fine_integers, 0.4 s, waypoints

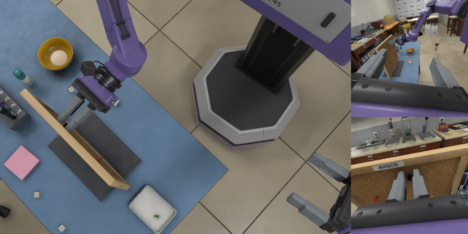R 640 -290 1048, 98 -13 -18, -13 -99 0, 19. L 452 200 1177, 1 -100 -7, -95 1 -32, 94. Camera 639 18 1871, -19 -13 -97, -59 80 1
63979,-28969,104815,23400,-1533,19597,1859,45186,20048,117684,10873,-15042,14139,9400

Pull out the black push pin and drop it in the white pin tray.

63442,-28859,104804,23402,-1530,19598,0,45167,20045,117695,10872,-15043,14139,9400
